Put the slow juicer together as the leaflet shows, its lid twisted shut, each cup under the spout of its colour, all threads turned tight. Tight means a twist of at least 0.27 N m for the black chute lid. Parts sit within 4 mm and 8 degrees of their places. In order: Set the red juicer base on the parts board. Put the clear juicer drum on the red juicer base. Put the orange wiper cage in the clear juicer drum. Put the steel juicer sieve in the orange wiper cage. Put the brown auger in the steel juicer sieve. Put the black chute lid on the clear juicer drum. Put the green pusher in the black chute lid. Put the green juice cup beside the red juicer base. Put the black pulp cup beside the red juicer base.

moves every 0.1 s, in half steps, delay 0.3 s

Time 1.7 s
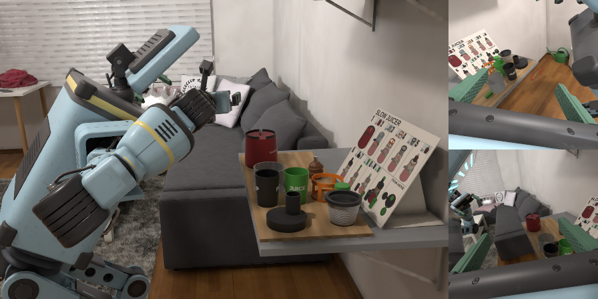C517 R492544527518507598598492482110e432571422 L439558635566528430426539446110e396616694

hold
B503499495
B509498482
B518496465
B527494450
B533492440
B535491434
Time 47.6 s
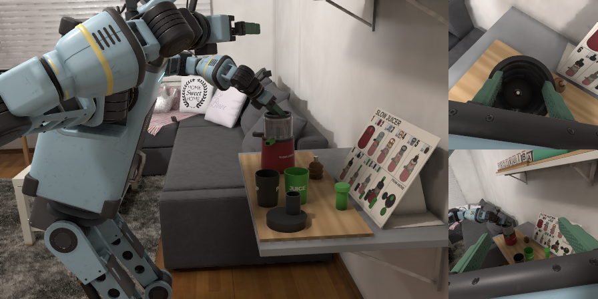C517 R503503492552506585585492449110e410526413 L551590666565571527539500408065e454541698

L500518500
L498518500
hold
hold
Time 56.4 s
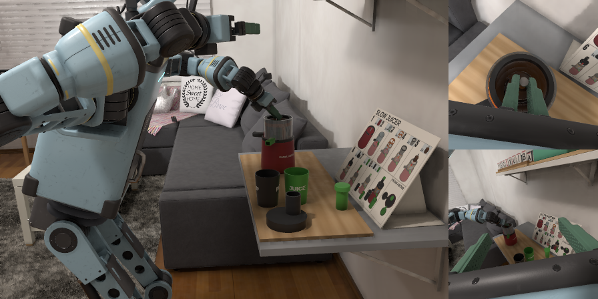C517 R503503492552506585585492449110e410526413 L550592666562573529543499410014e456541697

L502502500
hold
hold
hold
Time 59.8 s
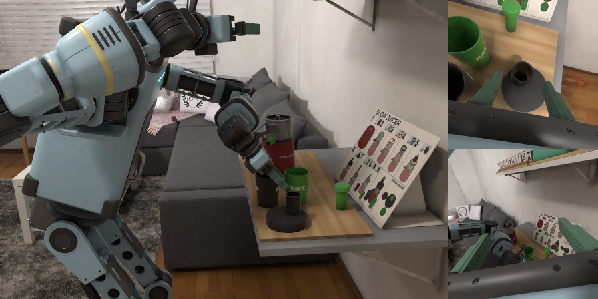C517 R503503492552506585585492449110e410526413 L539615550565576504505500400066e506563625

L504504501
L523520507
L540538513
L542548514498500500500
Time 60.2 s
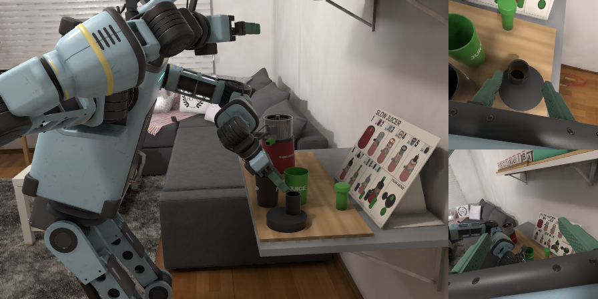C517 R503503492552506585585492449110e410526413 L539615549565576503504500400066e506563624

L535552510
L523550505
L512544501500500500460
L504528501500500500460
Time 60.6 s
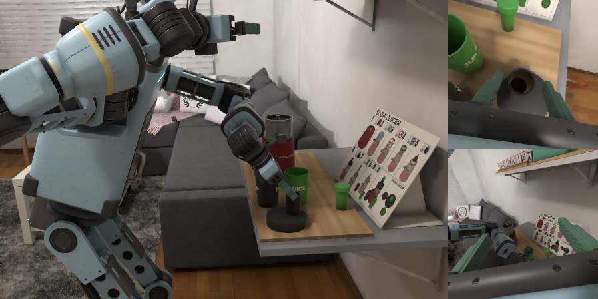C517 R503503492552506585585492449110e410526413 L547623551565576503505500400066e505565625

L502510500500500500460
L500502500500500500460
L500502500500500500490
L500502500500500500490
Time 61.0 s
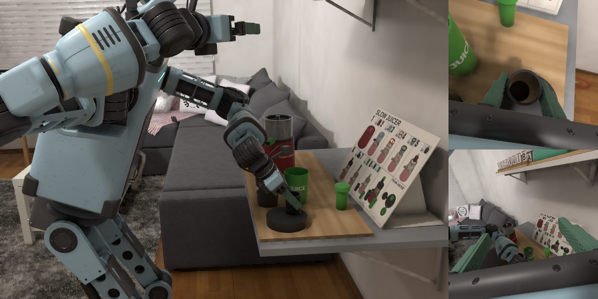C517 R503503492552506585585492449110e410526413 L549631552565576503505500400045e504569624

L500502500500500500490
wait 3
L500474500e507482504
L500444500e512466509
L501414504500498500500e515454514
L499404512500496502500e516452518
L502404535500490500500e511452531
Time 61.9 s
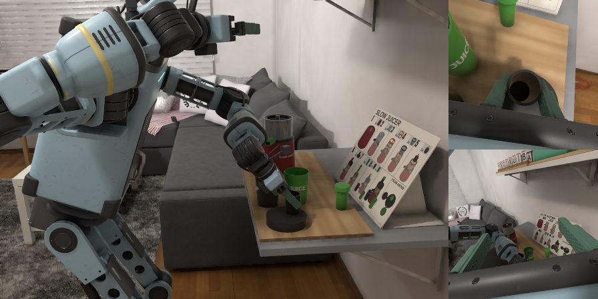C517 R503503492552506585585492449110e410526413 L549629552565576503504500400044e504568624

L505414561500482500500e507456543
L508430582500476500500
L507446594500472500500
L508452600500470500500
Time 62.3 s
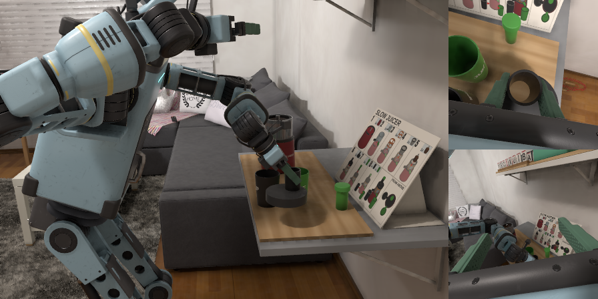C517 R503503492552506585585492449110e410526413 L549610555565576505508500400044e507559629

L507458604500470500500e488462563
L507462604502470500500e486452560
L507460604502468500500e482458560
L507460604500468500500e478472559
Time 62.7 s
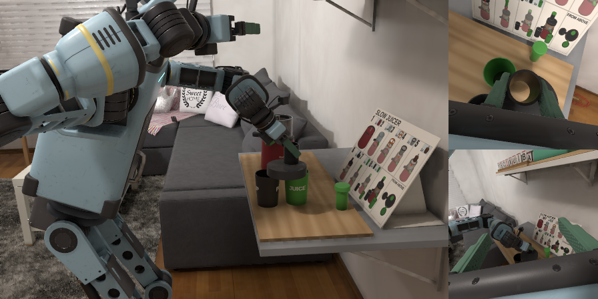C517 R503503492552506585585492449110e410526413 L551597574563576517527499404044e506552642

L505460602500470500500e476464558
L505460604500470500500e473454555
L505458604500470500500e470460553
L505464604500470500500e468476548
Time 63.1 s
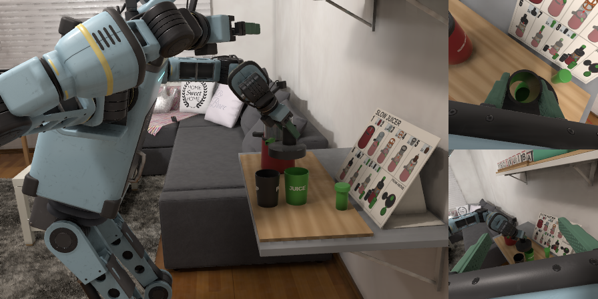C517 R503503492552506585585492449110e410526413 L552589597557576531548499412044e502544655

L505466604502468500500e467484548
L505470606500468500500e465486543
L505474604500470500500
L504484608500470500500
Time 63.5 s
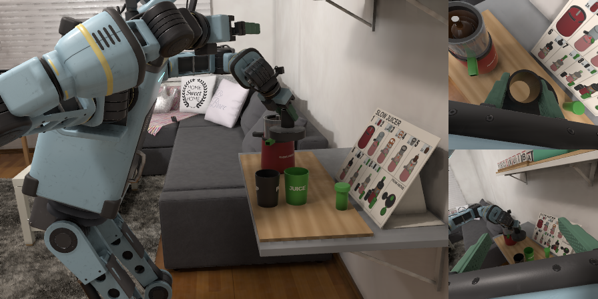C517 R503503492552506585585492449110e410526413 L553580619549576542566499425044e496536667

L504488608500470500500
L505494604502472500500
L503498593502474500500
L501500574500480500500
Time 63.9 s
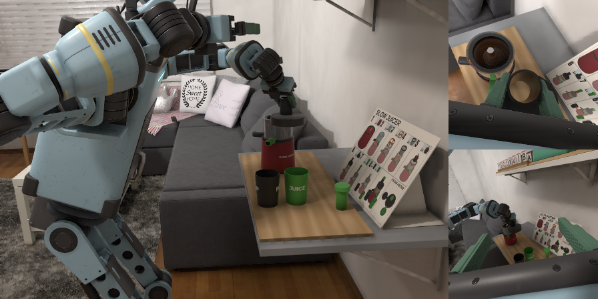C517 R503503492552506585585492449110e410526413 L555575642538576553582499442044e489534676

L502498552500486500500
L502498527
hold
hold
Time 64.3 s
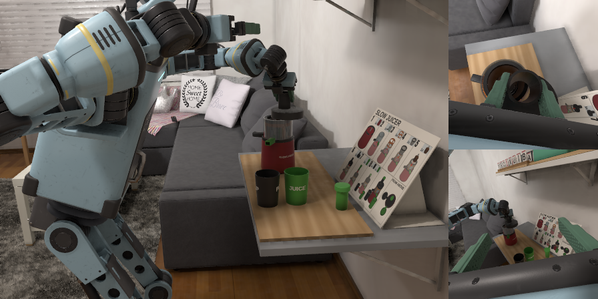C517 R503503492552506585585492449110e410526413 L555574662527576559591500459044e483535681

hold
hold
hold
L500500498
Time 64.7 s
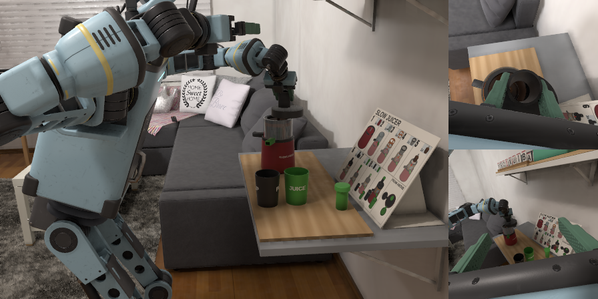C517 R503503492552506585585492449110e410526413 L556574666525576560592500461044e482535682

hold
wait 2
L486500517500498500500e485494513
L469500536500496500500e467494527
L463502545498496500500e457498533
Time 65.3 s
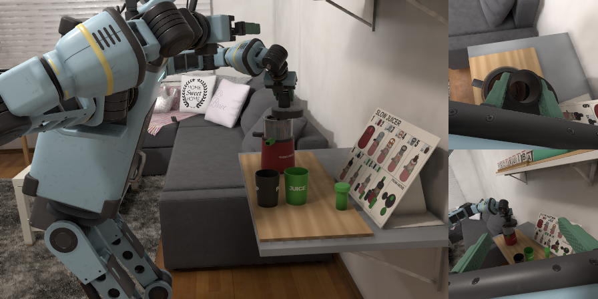C517 R503503492552506585585492449110e410526413 L556574665525576560592500461044e482535682

L466504539498496500500
L480510524
L492518508502498500500
L498520502
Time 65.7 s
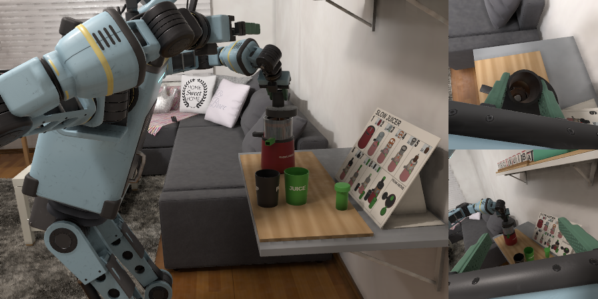C517 R503503492552506585585492449110e410526413 L550575673524576560593499463044e477534686

L500518500
L500518500
L500522500
hold
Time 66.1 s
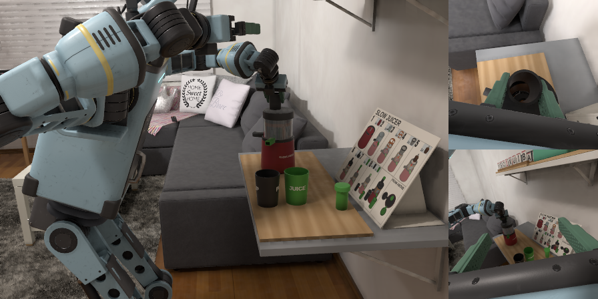C517 R503503492552506585585492449110e410526413 L548578675523576561593500465044e474535688

hold
hold
hold
L500508500
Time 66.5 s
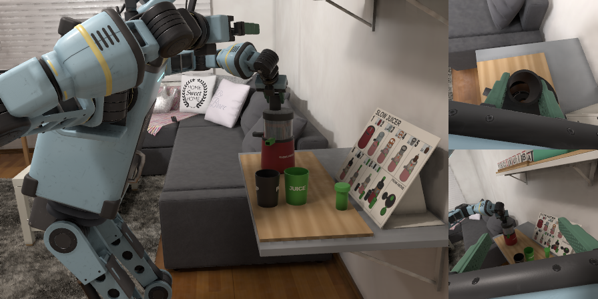C517 R503503492552506585585492449110e410526413 L548578675523576561594500465044e474536688

L500496500
L500496502
L497498503
L498504502
L500510500
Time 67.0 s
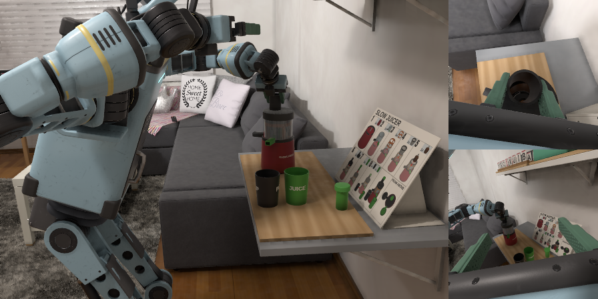C517 R503503492552507585585492449110e410526413 L548578675523576561593500464044e474536688

L500516500
L500516500
hold
L500506500
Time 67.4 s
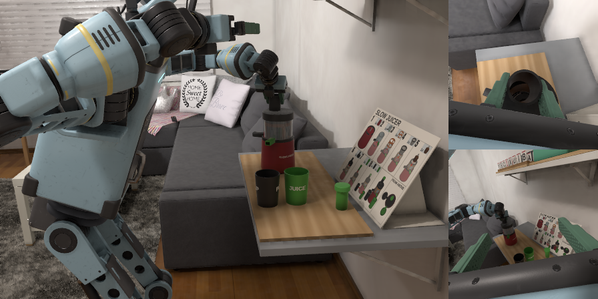C517 R503503492552506585585492449110e410526413 L548580675523576561594500465044e474536689

hold
hold
L504506501500510500500
L508506500500522500500
L511506498500530500500
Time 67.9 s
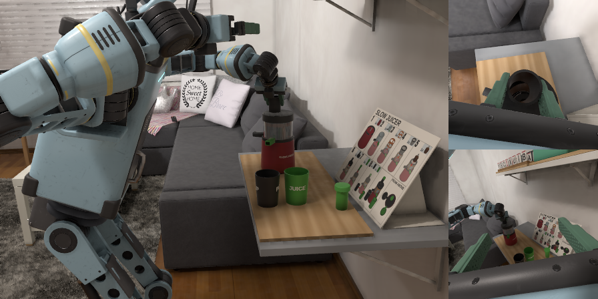C517 R503503492552506585585492449110e410526413 L548581675523576561594499465044e473537689

L513506499500536500500
L515506497500538500500
L515506497500540500500
L515506495498540500500e468494515
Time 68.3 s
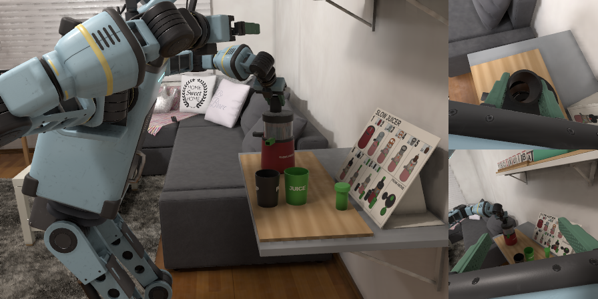C517 R503503492552506585585492449110e410526413 L549581675533576556587500450044e470537691

L514506493498540500500
L514506493498540500500
L514506491498538500500
L512506492498534500500
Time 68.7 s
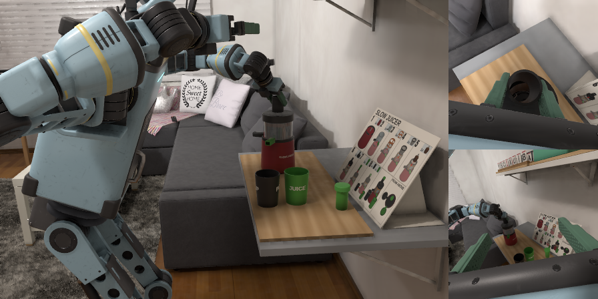C517 R503503492552506585585492449110e410526413 L552581675547576545569500427044e464536694

L510506492498530500500
L508506492498526500500
L508506492498524500500
L508506494498520502500
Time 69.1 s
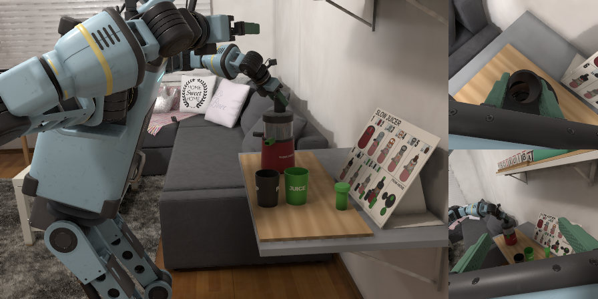C517 R503503492552506585585492449110e410526413 L554581674557576531548500412044e458536697

L506504493498518500500
L505504495
hold
hold
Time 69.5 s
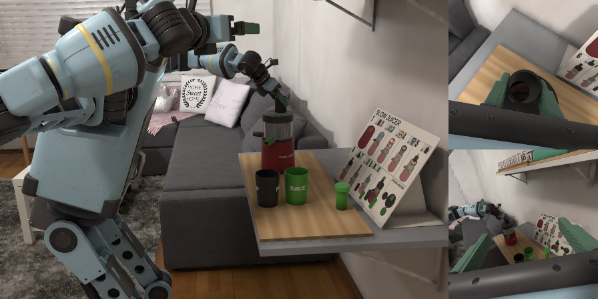C517 R503503492552506585585492449110e410526413 L555581673561576523536500407045e455536698

hold
L503504497500504500522
L500502498500502500500
hold
hold
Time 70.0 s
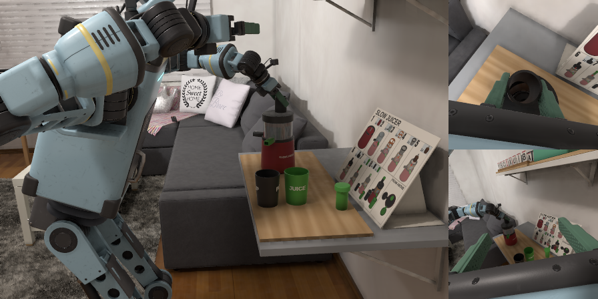C517 R503503492552506585585492449110e410526413 L555581673561576522534500406044e454536698

hold
hold
hold
L500472500
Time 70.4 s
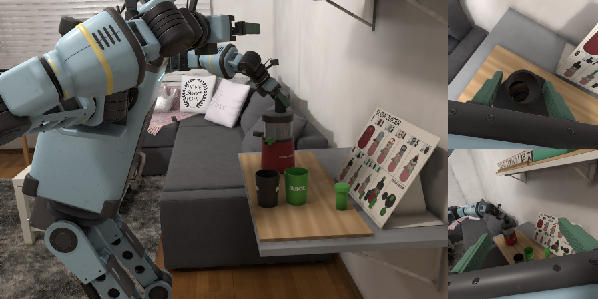C517 R503503492552506585585492449110e410526413 L556581672562576521533500406066e454536698

L500442498
L506422481500502500500
L512422458500506500500
L521454427500512500500e543478483
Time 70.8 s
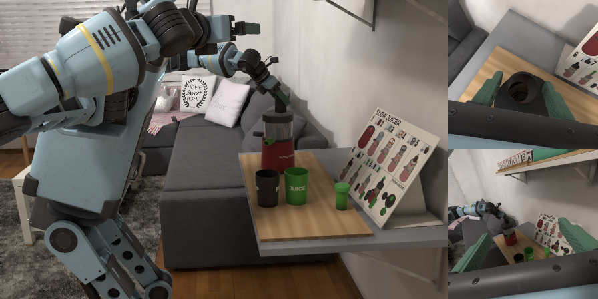C517 R503503492552506585585492449110e410526413 L556577672562576521533500406066e454536698

L528494406500516500500
L530522396500518498500
L528538398500518498500
L527550400500518498500
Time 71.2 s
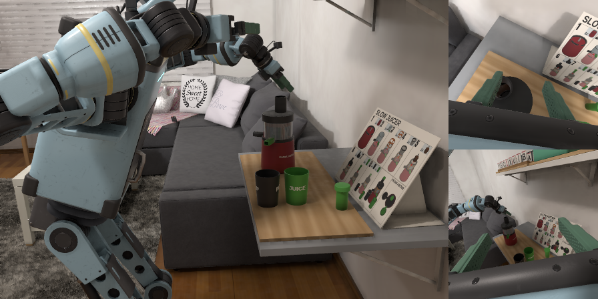C517 R503503492552506585585492449110e410526413 L559565661563576517527500404066e459532696

L527554401500518498500e557514464
L526556405500518498500e556514462
L526554405498518498500e555520457
L526556405498518498500e553526455
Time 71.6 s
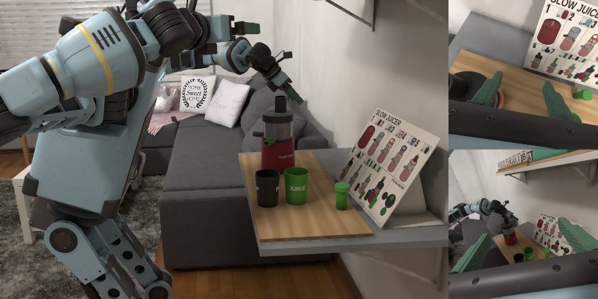C517 R503503492552507585585492449110e410526413 L565573639566575509514500401066e472534689

L526554403499518496500e553526448
L526560405500516498500
L526554405500516498500
L524558405500518498500
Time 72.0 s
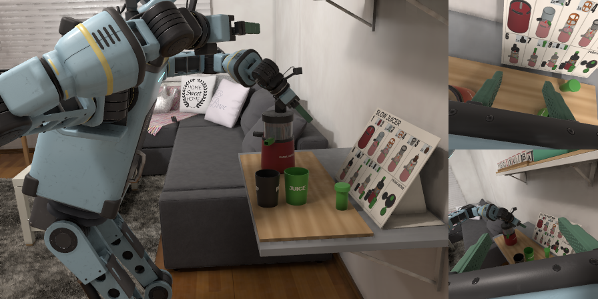C517 R503503492552507585585492449110e410526413 L570585618568574500501500400066e484538680

L523554407498518498500e541530438
L525554407498518498500e538528435
L526554405498518498500e534532430
L523554407498516498500e531534429
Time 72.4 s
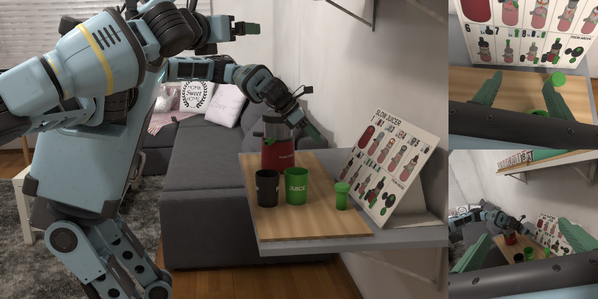C517 R503503492552507585585492449110e410526413 L576597598568573492488500401066e495545667

L522550415498516498500e524532432
L517538434500512498500e517524444
L512526456500508498500
L505514477
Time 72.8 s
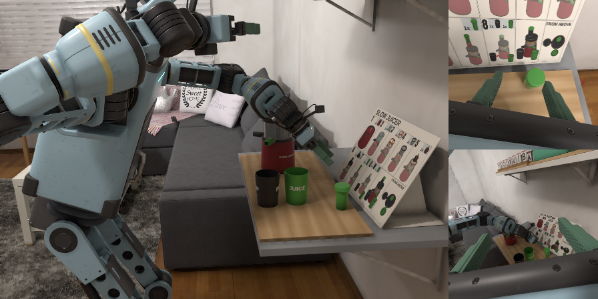C517 R503503492552507585585492449110e410526413 L581609578567572483476499403066e502552652

hold
hold
hold
L500500500500502500500
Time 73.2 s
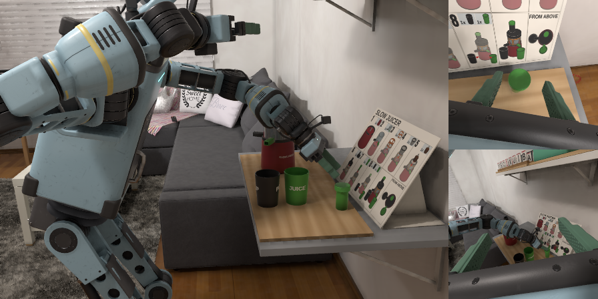C517 R503503492552506585585492449110e410526413 L583614569567571479471500404066e505556643

hold
L510512500
L525534498498500498500
L530552495
L521556497
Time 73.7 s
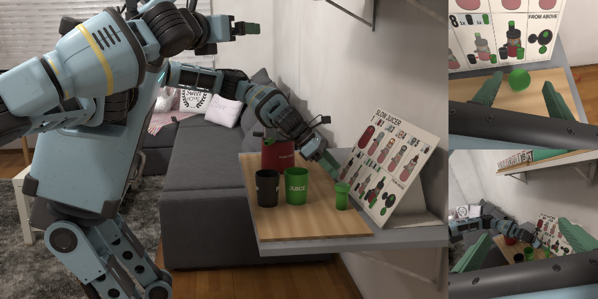C517 R503503492552506585585492449110e410526413 L583614569567571479470500405066e505555643

L509544498500500500460
L502522500500500500460
L500504500500500500460
L500500500500500500460
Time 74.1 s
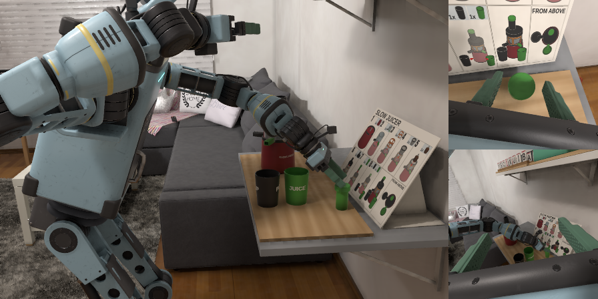C517 R503503492552506585585492449110e410526413 L588623569567571478470500405066e505561638

L500500500500500500490
L500500500500500500490
L500500500500500500490
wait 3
L495480513500498500500e502482517
L487458528500494500500
L480442551500488500500
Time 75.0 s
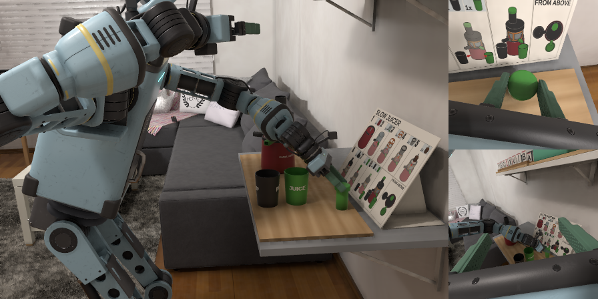C517 R503503492552506585585492449110e410526413 L589626569567571479470500405046e505563637

L470440567500484500500
L466436576500484500500
L466438578500484500500e475462572
L468438579500482500500
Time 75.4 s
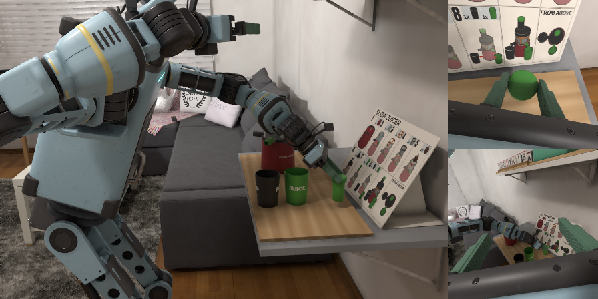C517 R503503492552506585585492449110e410526413 L586619574568571482474500403046e504558644

L466438578502482500500
L465438580502482502500
L466438578500482502500
L466440578500482500500e463464555
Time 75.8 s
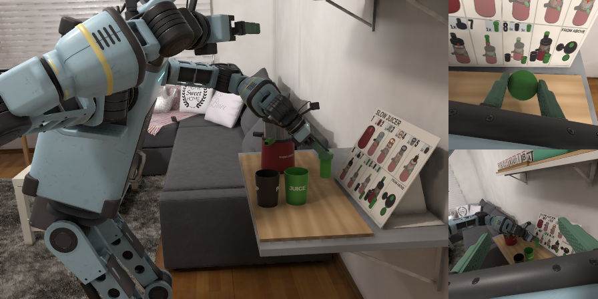C517 R503503492552506585585492449110e410526413 L579605591571570490486500401046e499551660

L465438580500480500500
L466438578500482500500
L466434578500482500500
L465436580502482502500
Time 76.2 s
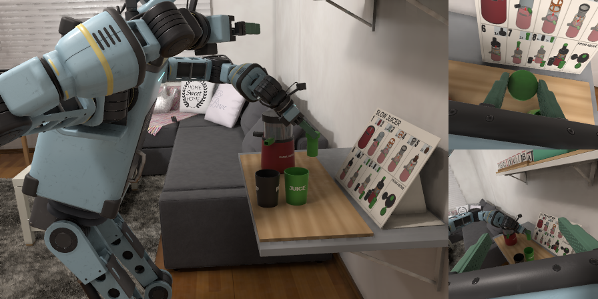C517 R503503492552506585585492449110e410526413 L571592608571570499500500400046e491544673

L465438580502482502500e452468538
L464438578500482500500e448468537
L464438578500482500500
L466438578500482500500
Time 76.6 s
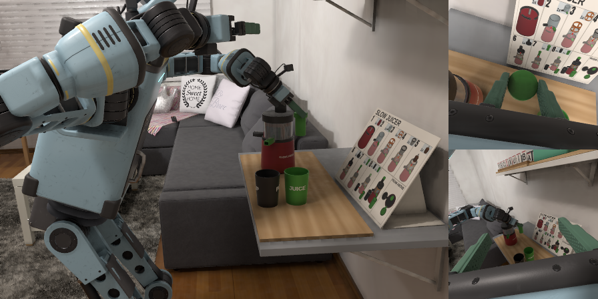C517 R503503492552506585585492449110e410526413 L564578625570571509513500401046e481538683

L466438578500482500500
L467442572500482500500
L470448567502484500500
L478458552502488500500
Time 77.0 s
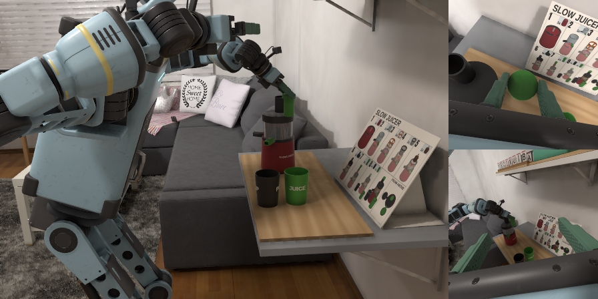C517 R503503492552506585585492449110e410526413 L556565642568571518526500403046e469532691

L484472535500492500500
L492484519500494500500
hold
hold
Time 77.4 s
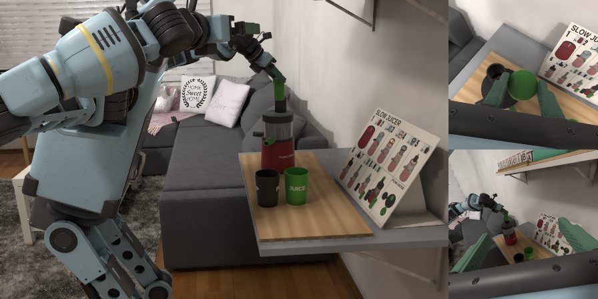C517 R503503492552506585585492449110e410526413 L550554656566571526536500407046e460530696

hold
L506502518
L514504536
L516504545
